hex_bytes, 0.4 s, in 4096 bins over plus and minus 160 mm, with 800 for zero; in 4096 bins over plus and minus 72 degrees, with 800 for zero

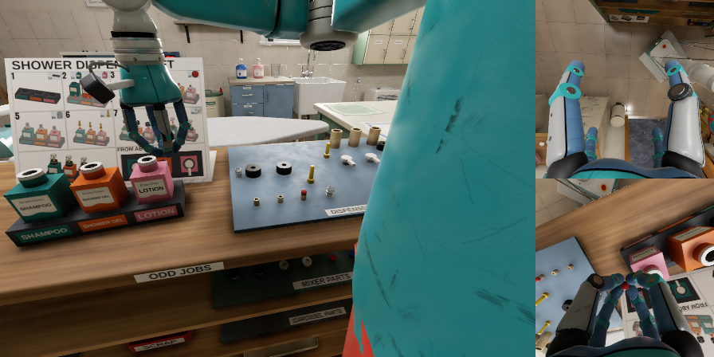R -173 141 334, 0 100 0, -60 0 80, 8, tips 0 -11 123, 11 0 122, 0 11 123, -11 0 122. L -456 -44 -141, 0 100 0, 53 0 85, 126, tips 0 73 123, 73 0 123, 0 -73 123, -73 0 123. Base. Head -58 31. Camera 279, 0 52 86, 100 0 0

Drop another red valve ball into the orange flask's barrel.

C42A7E6F6800800800FFF80080E7F78008008008007F480080C800802800800800800800800000800800800800800800800800800800800800800800800800800
